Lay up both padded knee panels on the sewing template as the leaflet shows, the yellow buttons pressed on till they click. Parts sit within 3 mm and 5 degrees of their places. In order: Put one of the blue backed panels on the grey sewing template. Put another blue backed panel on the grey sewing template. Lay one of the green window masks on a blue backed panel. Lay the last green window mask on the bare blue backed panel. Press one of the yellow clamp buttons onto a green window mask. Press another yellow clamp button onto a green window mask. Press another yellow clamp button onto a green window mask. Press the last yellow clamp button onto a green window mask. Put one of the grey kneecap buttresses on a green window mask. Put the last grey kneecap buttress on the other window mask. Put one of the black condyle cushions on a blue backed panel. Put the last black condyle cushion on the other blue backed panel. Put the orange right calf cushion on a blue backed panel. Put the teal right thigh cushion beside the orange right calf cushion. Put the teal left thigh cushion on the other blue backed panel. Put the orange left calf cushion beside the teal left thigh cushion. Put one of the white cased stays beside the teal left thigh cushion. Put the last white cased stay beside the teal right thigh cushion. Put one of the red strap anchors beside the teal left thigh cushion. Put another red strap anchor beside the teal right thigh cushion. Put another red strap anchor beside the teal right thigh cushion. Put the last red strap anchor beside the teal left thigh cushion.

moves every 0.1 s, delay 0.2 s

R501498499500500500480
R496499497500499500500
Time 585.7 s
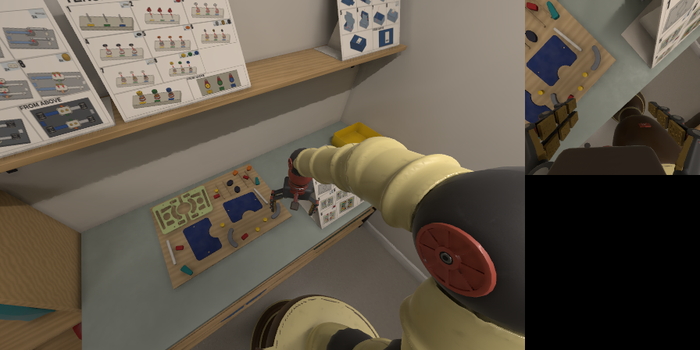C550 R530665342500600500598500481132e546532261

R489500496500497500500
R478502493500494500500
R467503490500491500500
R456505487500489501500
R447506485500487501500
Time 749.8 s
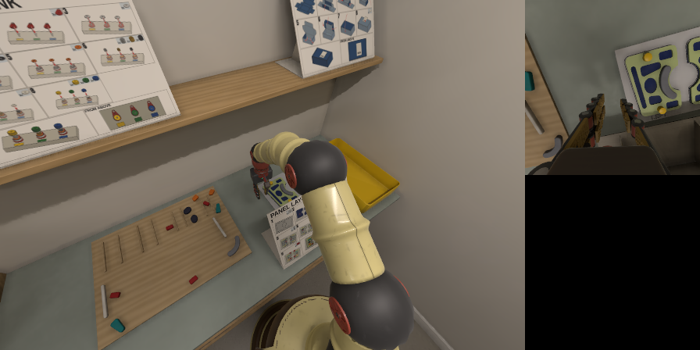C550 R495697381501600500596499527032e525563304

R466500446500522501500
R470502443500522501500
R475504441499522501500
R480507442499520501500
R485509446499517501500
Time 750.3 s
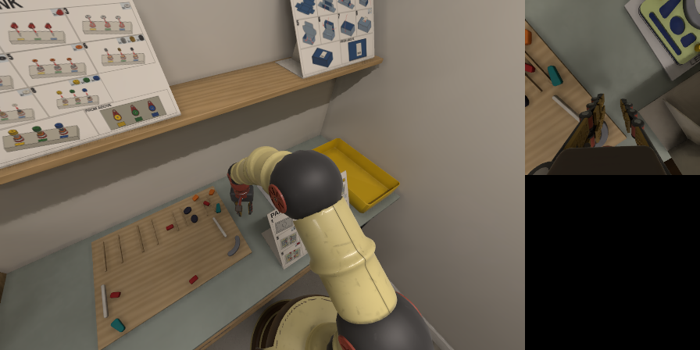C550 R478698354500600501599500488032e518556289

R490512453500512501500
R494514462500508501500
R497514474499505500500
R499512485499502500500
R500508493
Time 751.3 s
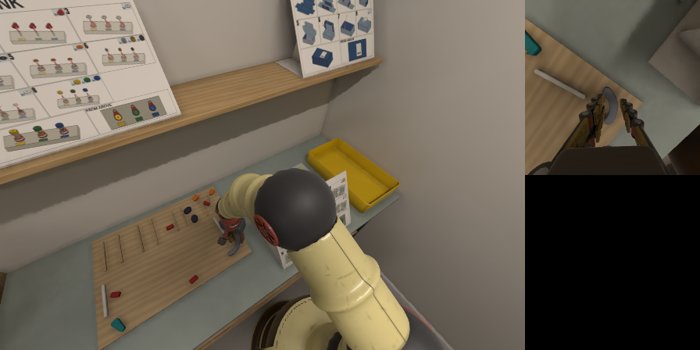C550 R472707331500600500594500467032e513556281

hold
R498502493500500501504
R496505486
R496507485500501500500
R498507490
R499508495
R500509498
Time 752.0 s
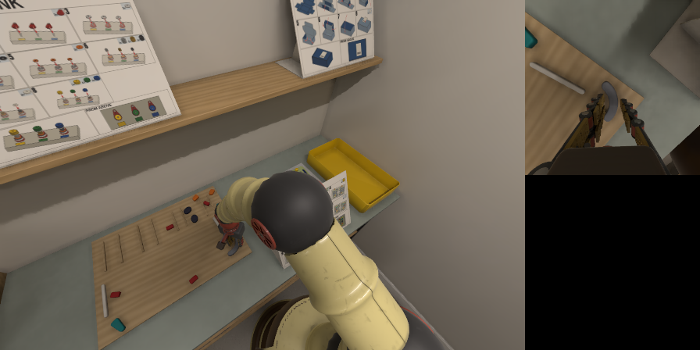C550 R471710327500600500594500467032e512556280

R501507499
R501505499
R501502499
hold
R501499499
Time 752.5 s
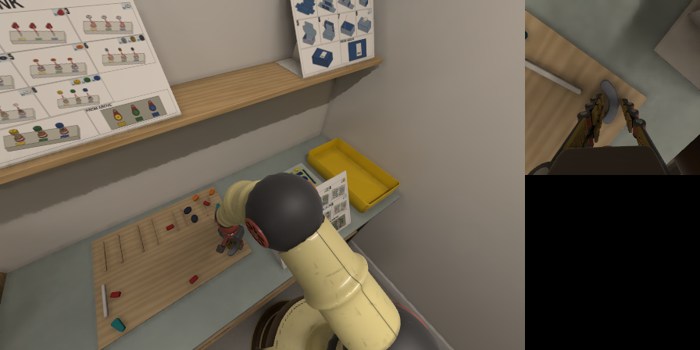C550 R471714326500600500594500466036e510559282

hold
hold
hold
hold
R501498499500500500484
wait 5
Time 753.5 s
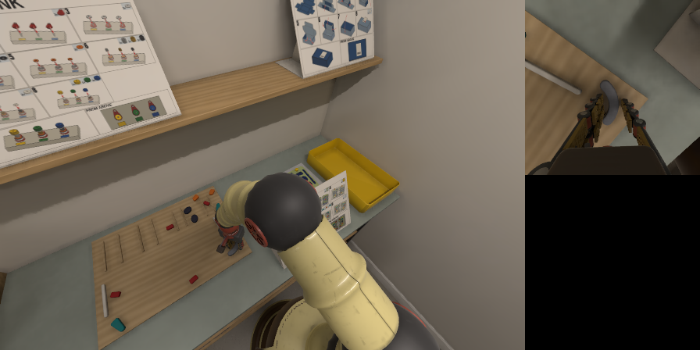C550 R471715326500600500594500466036e510559282

hold
hold
hold
R500498499500500501490
R500497499
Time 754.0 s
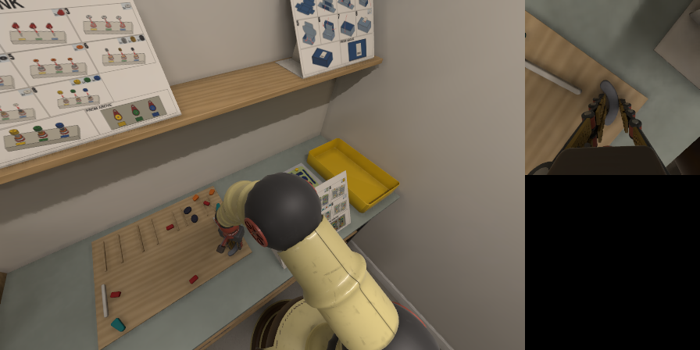C550 R471715326500600500594500466026e510559282

R501494499500500500500
R501489499
R501484501
R504482508500501500500
R508481519
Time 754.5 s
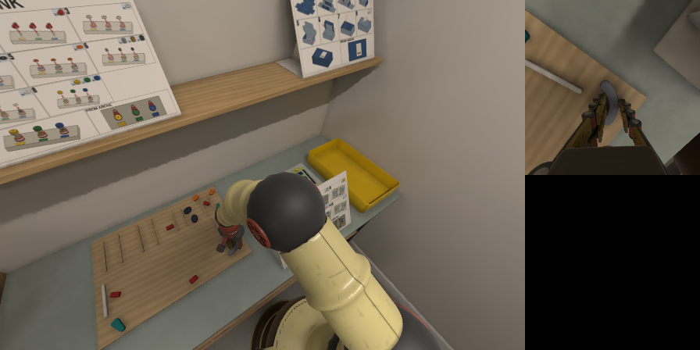C550 R471712326499600500594501467026e511558281

R512482532500500500500
R517484542500498500500
R522486550500494500500
R527488555500491499500
R530490556501489499500
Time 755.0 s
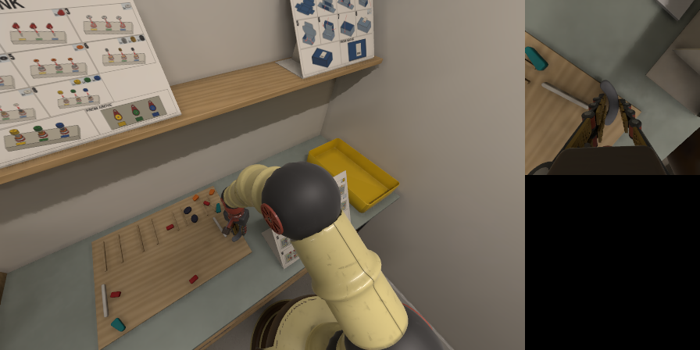C550 R476704341499600499595501468026e516556285

R533492555501488499500
R536493554502487500500
R539495552501487500500
R541496550501486500500
R543497548501485499500
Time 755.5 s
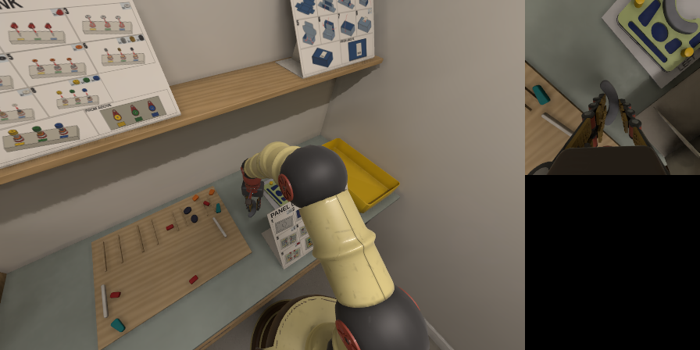C550 R494700373499600499600501491026e525562301

R546499546501485499500
R548500543501485499500
R550501541501485500500
R552502539502485500500
R554504536501485500500
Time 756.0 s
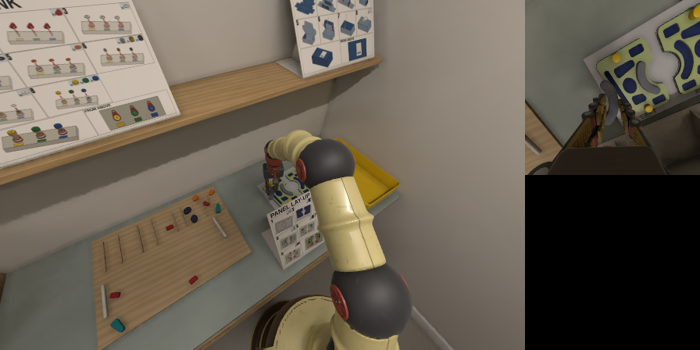C550 R518700397499600498598501518026e535570314

R555505533501486499500
R554508530501487499500
R550509525501489499500
R543511520501492500500
R534511515501495500500
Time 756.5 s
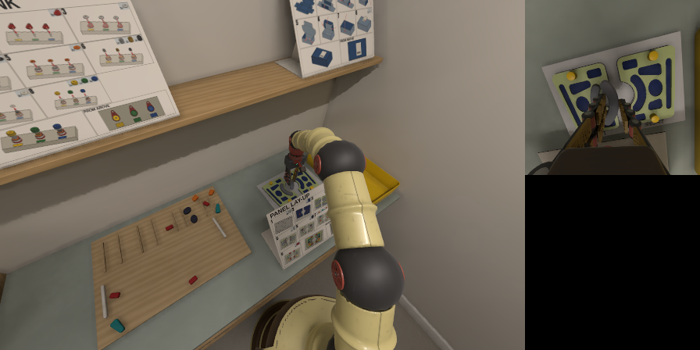C550 R543704413499600498592501539026e546579323

R524512509
R514511504
R507507501
R502502499
hold
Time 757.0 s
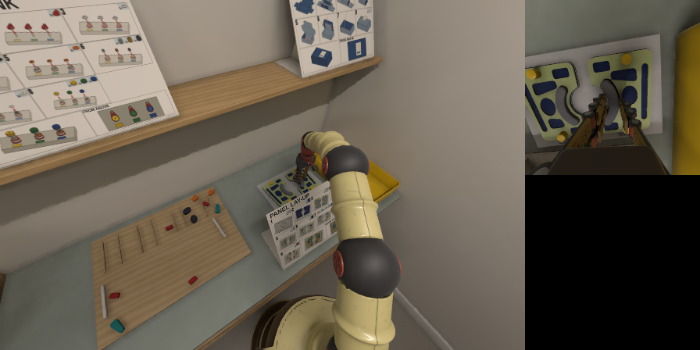C550 R556710419499600499589501545026e553588329

hold
hold
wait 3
R500500499501500500500
R500502499
R500504499501500500500
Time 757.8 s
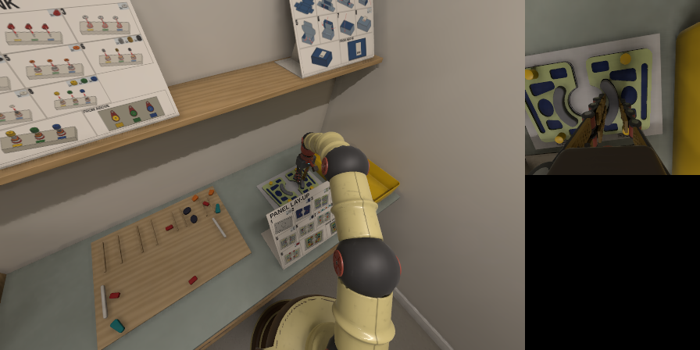C550 R556711420500600499589501545026e554589329

R501504499
R501503499
R501502498
R501502498
hold
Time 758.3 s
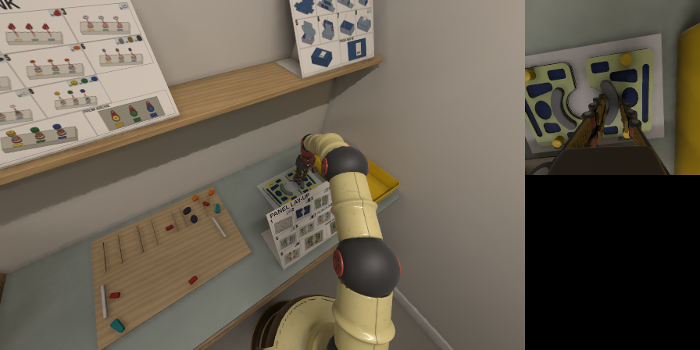C550 R556713420499600501589500545026e554589330

hold
hold
hold
R501499498
R501497498499500499500
hold
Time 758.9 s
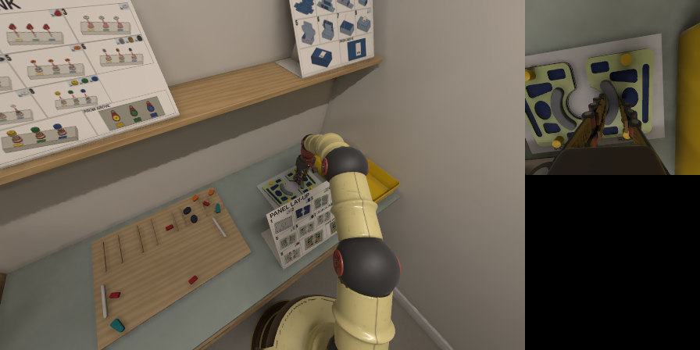C550 R556713420499600501589501545026e554589330

hold
R501498499
R501500499
R501501498
R501501499
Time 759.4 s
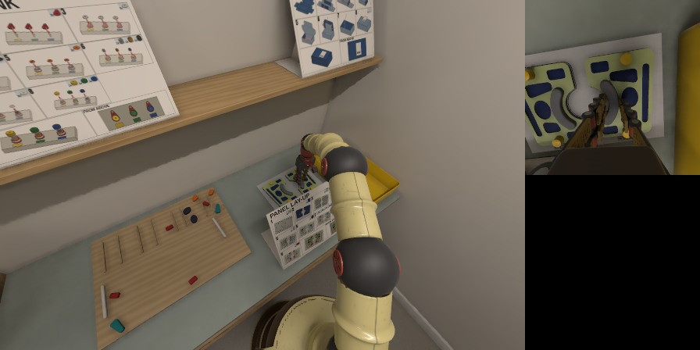C550 R556713420500600500589500545026e554589330

hold
hold
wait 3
R500500498500500500511
hold
hold
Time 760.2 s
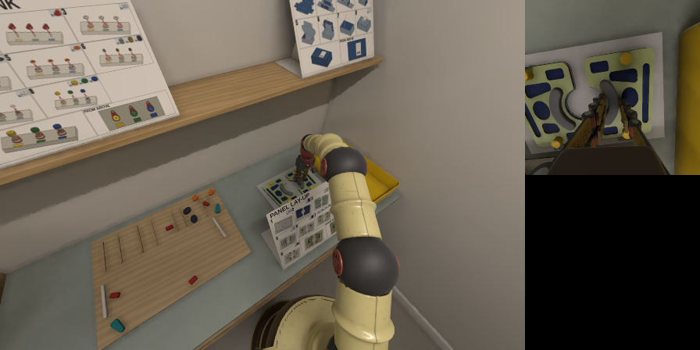C550 R556714420500600500589500545026e554590330

hold
hold
R501498499
hold
hold
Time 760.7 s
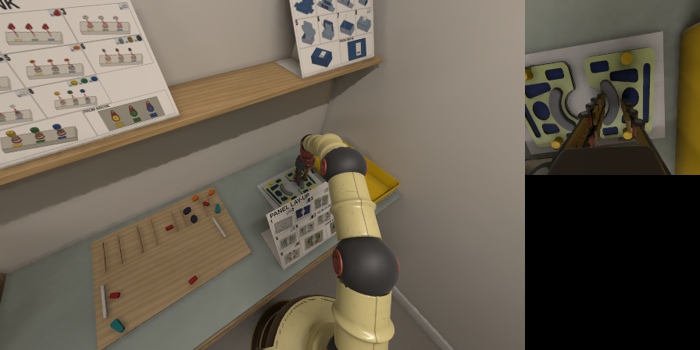C550 R556714420500600499589500545037e553590330

R501497499
R501493499
R500488499
R500483499
R494480496500499500500
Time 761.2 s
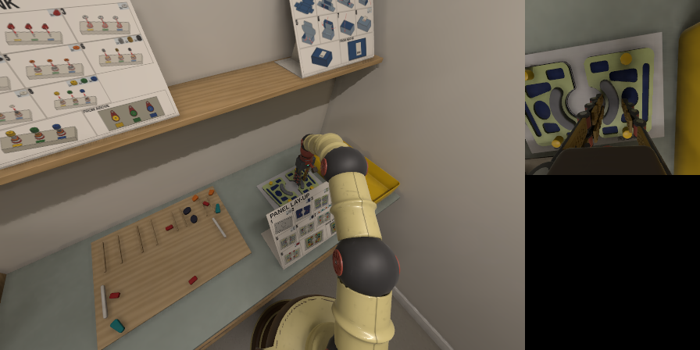C550 R556713420500600499589500545037e554590330

R483478493500498500500
R469478490500496500500
R456480487500495500500
R446484484500494500500
R439487482500493500500
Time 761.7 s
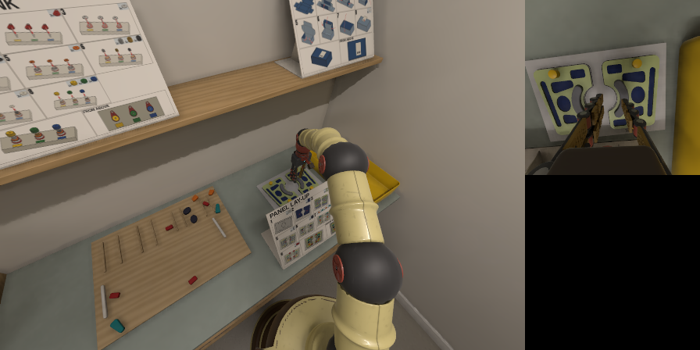C550 R547703417500600500587500549037e550583326

R436489480500493501500
R436490480500493501500
R436491480499493501500
R436493480499493501500
R435494481500493501500
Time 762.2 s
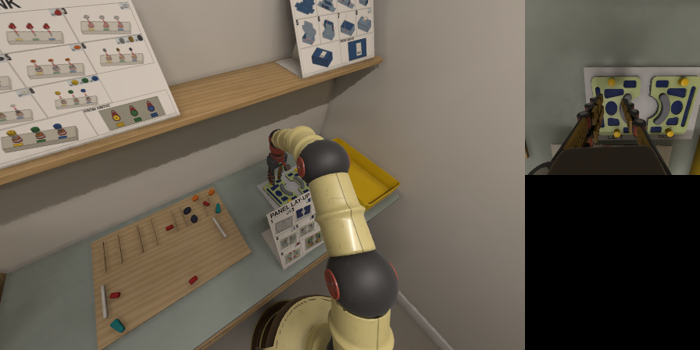C550 R515698408501600500581499559037e535575319

R435495481500492501500
R435496480500493500500
R435497480500493500500
R435498480500493501500
R435499481500493501500
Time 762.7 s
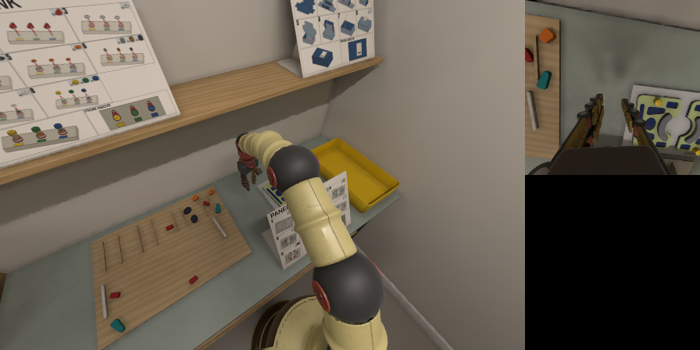C550 R481696398501600500572499569037e519575314

R436499480500494501500
R435500480500494501500
R435501480500494501500
R436503480500494501500
R436503481500494501500
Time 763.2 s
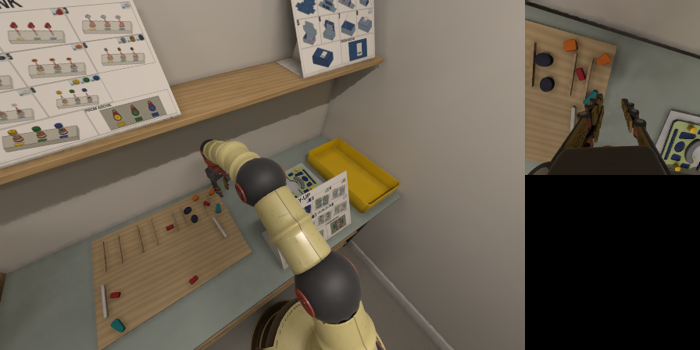C550 R443697387501600500563499578037e498582310

R436505480500494501500
R439507481500494501500
R444509482500495501500
R453509485501496502500
R464511488501497502500
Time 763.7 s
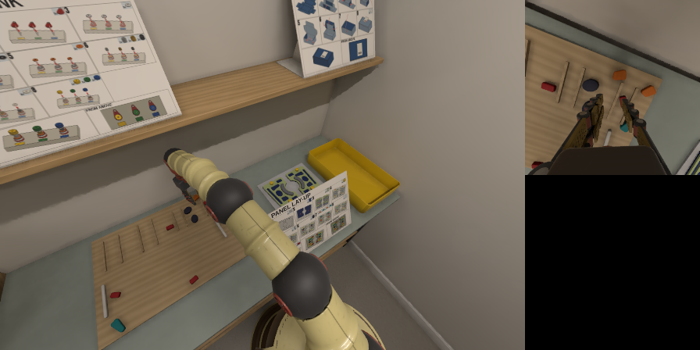C550 R414700379501600500555500583037e484594307

R476510492500498501500
R486510495500499501500
R495507497
hold
R501498498
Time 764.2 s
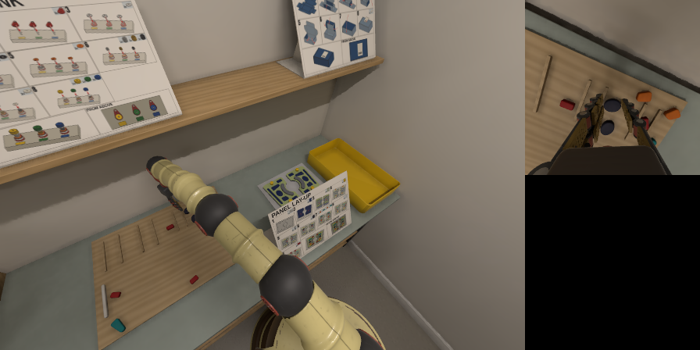C550 R399706375501600500552500586037e474609306

hold
hold
hold
hold
R503497498
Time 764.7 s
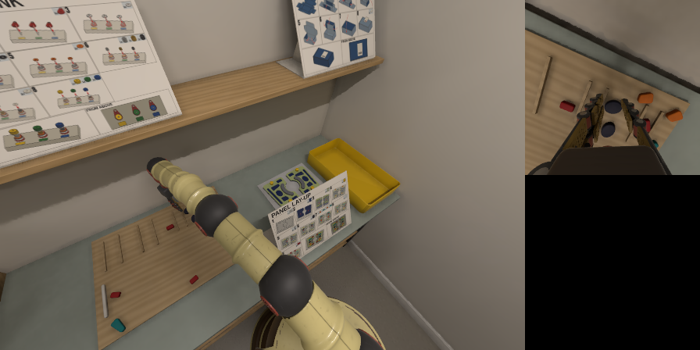C550 R398707375500600500552500586037e474609306

hold
hold
hold
R501498498500499500516
hold
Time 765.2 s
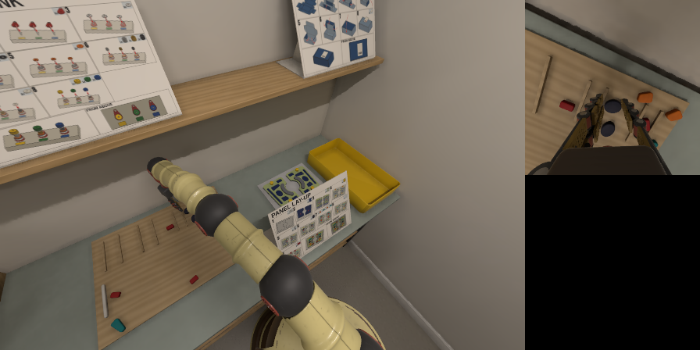C550 R399706375500600500552500586037e474608306

R501498498500500500500
R502498498
hold
hold
hold
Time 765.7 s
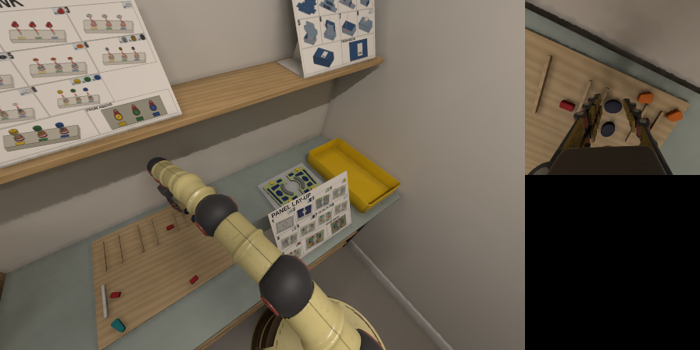C550 R399707374500600500551500586052e474609306

hold
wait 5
R508500495
R513503492500501501500
R514505491
R510505494
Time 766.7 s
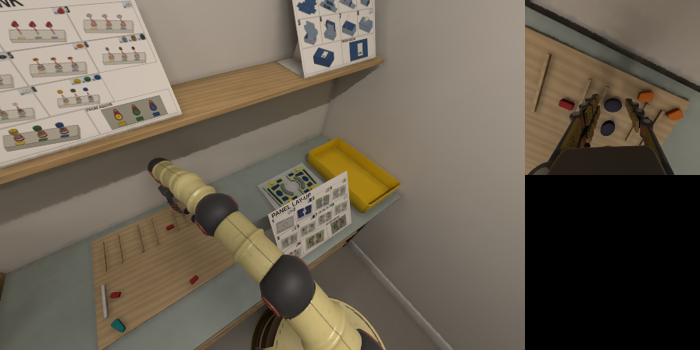C550 R400707373500600500551500586053e475607305

R505507496
R502508498
R501507498
R501504499
R501501499
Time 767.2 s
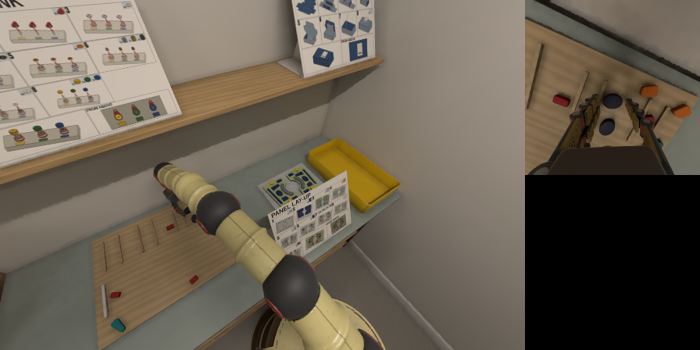C550 R403712372499600500552501585053e476605305

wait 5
R501498498
hold
hold
R502498498
R502499498
hold
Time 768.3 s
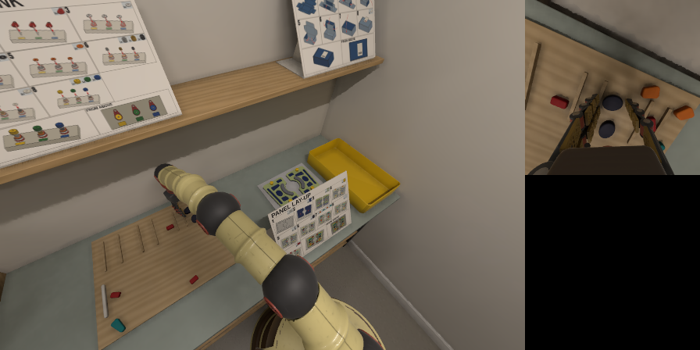C550 R403713372499600500552501585053e476605305

R501498499
hold
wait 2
R501498498500501500483
hold
hold
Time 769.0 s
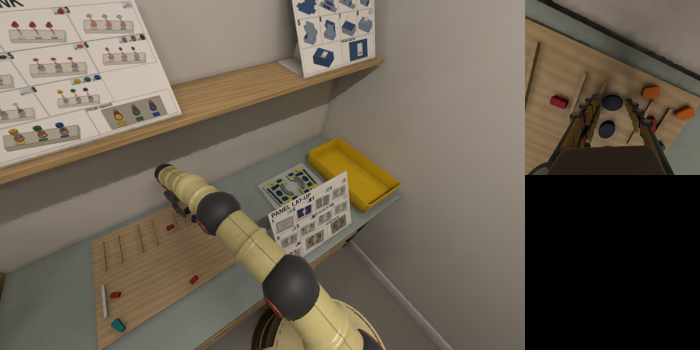C550 R403714372499600500552501585053e476606305

hold
R502498499
R502498499
hold
hold
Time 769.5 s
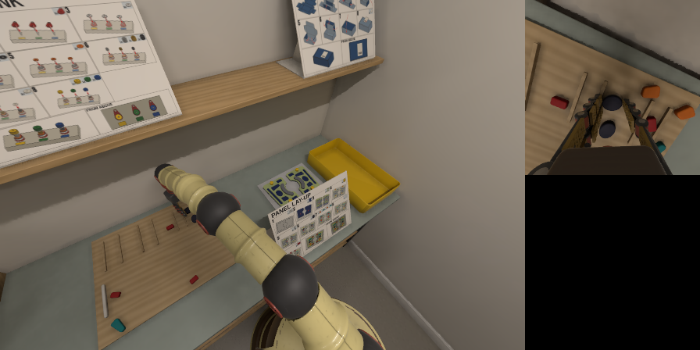C550 R403713372499600500553501585041e476606305

R501496498501500500493
R501493498501500500504
R502488499
R503483500
R510480502500501500500
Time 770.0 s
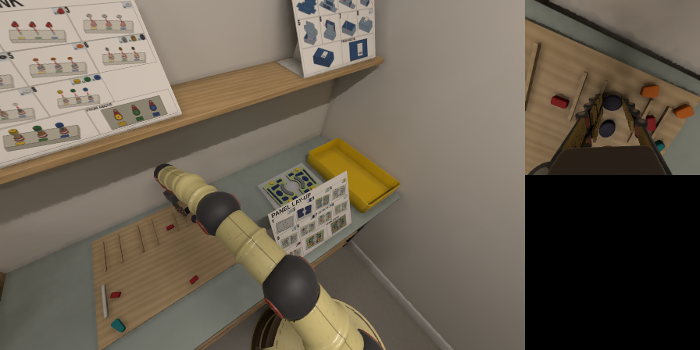C550 R403712372499600500553500585040e476605305

R521480505499504500500
R533480509499508500500
R544480513500512500500
R553483516500516500500
R558486517500518499500
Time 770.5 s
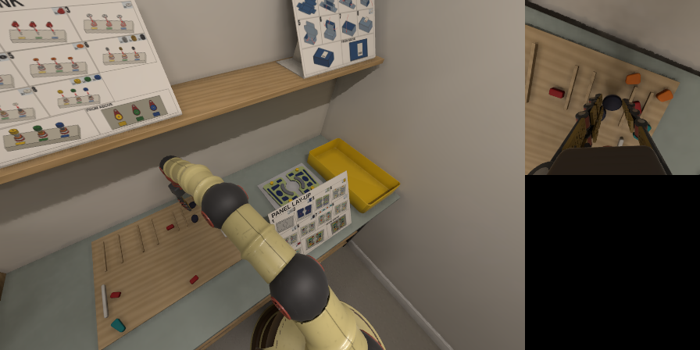C550 R413703375499600500559501580040e482596305

R561488518499520499500
R561490519500521499500
R562491519500522499500
R561492519500523499500
R561493518500523500500
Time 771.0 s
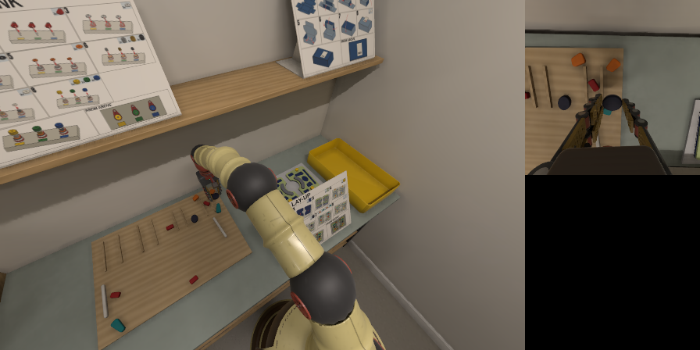C550 R443698385499600500583501555040e497582308

R561494518500523499500
R562495519500523499500
R562496519500523499500
R561497519500523500500
R561497518500523499500
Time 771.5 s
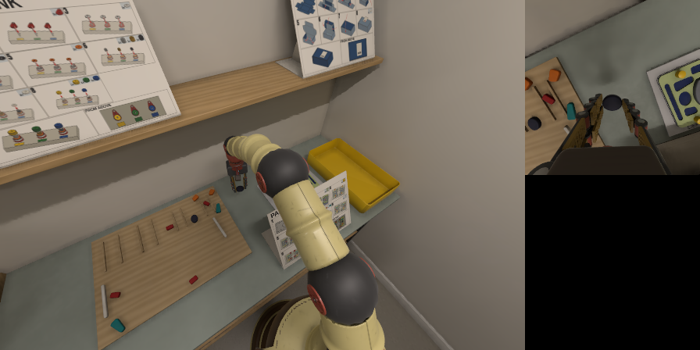C550 R474696396499600500599501516040e513576313

R561499518500524499500
R561499519500524499500
R561499519500523499500
R561500519500523499500
R561501518501523500500
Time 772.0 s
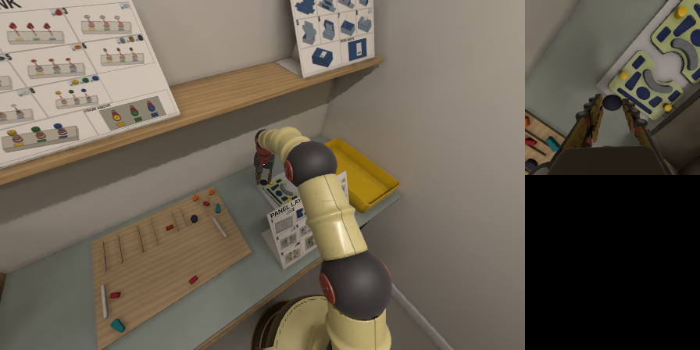C550 R509696408499600499595501469040e531575319

R561502518501523500500
R562503518500523499500
R562506519500522499500
R559507518500521499500
R553508516501519499500
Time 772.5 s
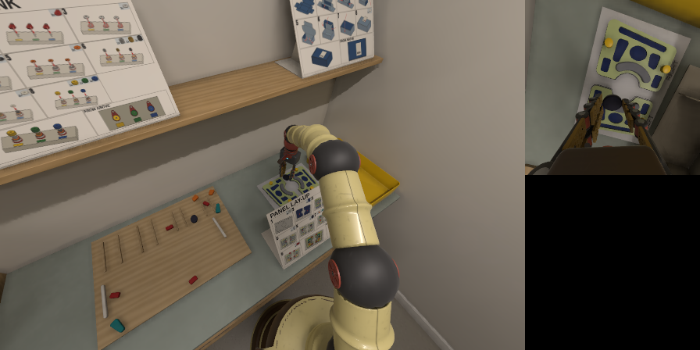C550 R537698417499600499577500436040e543579324

R545509513501515499500
R536510510501511499500
R526510507501507500500
R515510504501504500500
R507507501
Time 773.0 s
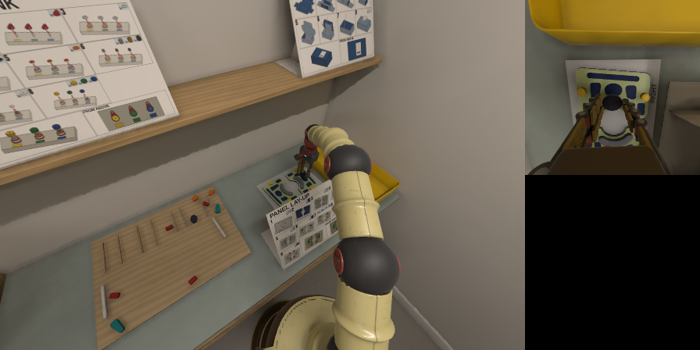C550 R560704425499600499556500417040e555588330

hold
hold
hold
hold
hold
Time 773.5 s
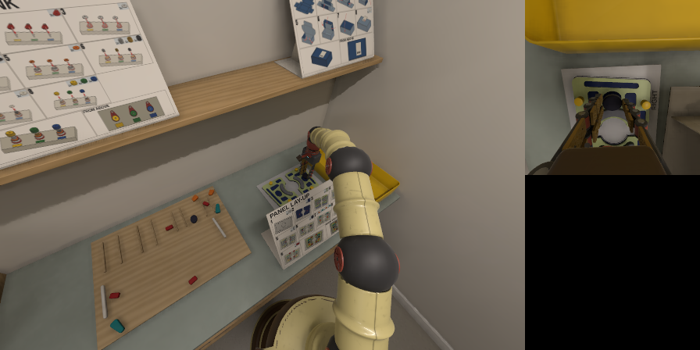C550 R563707426499600500554500416040e557591331

hold
R500499499
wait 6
R501502498
R501506498
R501509498
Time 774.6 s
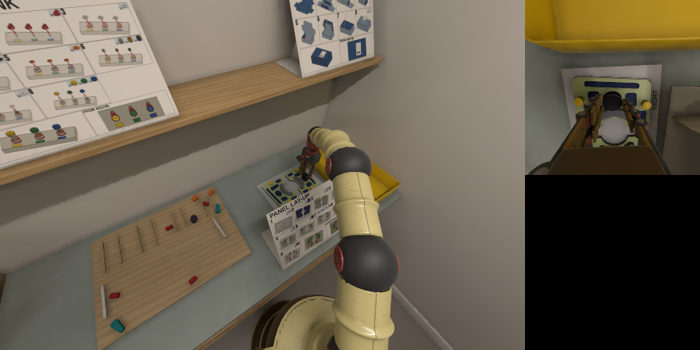C550 R563707426499600500554500416040e557591331

R501508499
R501507499
R501504499501500500500
R501502498
R500500498
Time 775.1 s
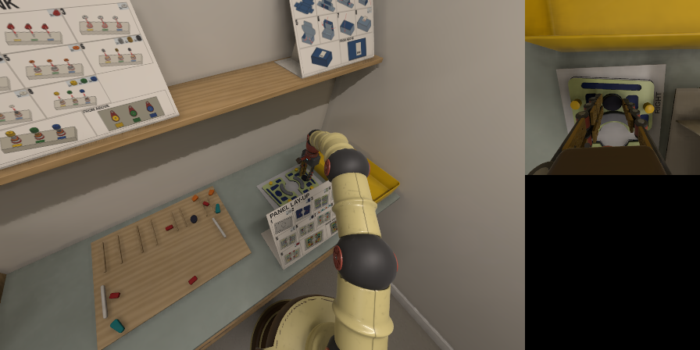C550 R563712426499600500554500416040e557594332

hold
R500499499
hold
hold
hold
R501499498500500500510
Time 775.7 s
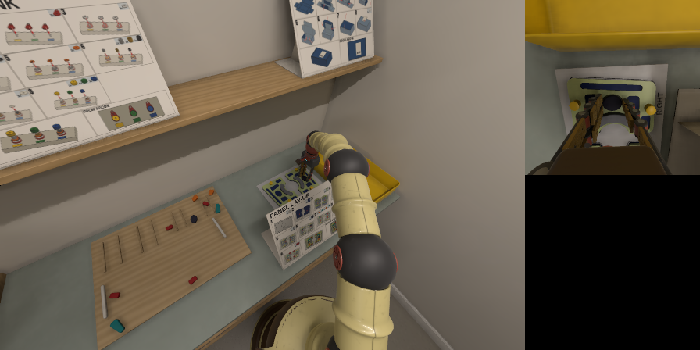C550 R563713426499600501554501416040e557594333

R501499498500500500508
hold
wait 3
R501495499
R501492499
R500488499
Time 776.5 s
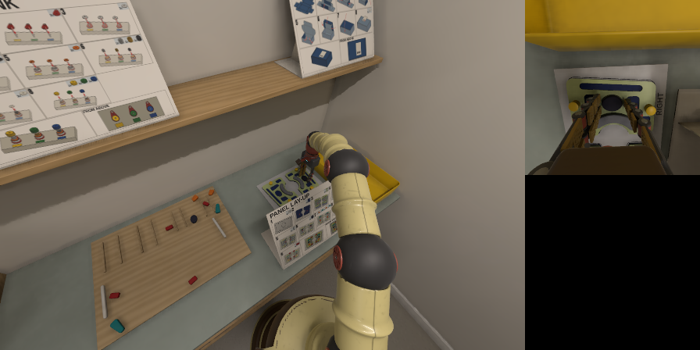C550 R563713426499600500554501416048e557594332

R500485499
R494481496
R485479492500499500500
R471479486
R460481481
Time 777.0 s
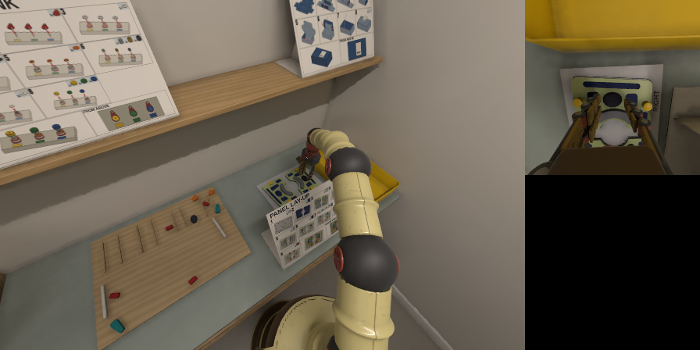C550 R562708425499600501554501416048e557591331

R451484477500501500500
R445487474499502500500
R442489473499503500500
R441491473500504501500
R441493472500504501500
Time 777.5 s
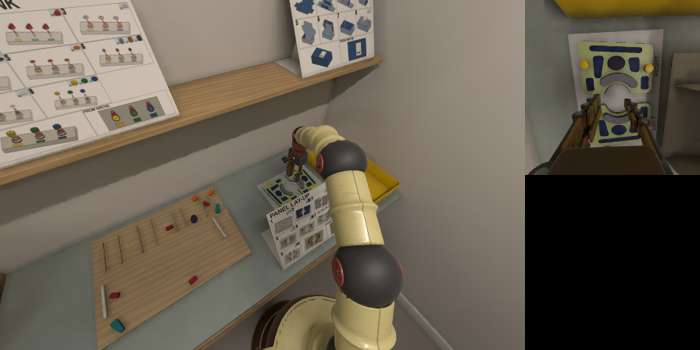C550 R538699415500600501554500416048e543577322

R441493472499503501500
R441494472499503500500
R441496473500504500500
R440497473500504501500
R440497472499503501500
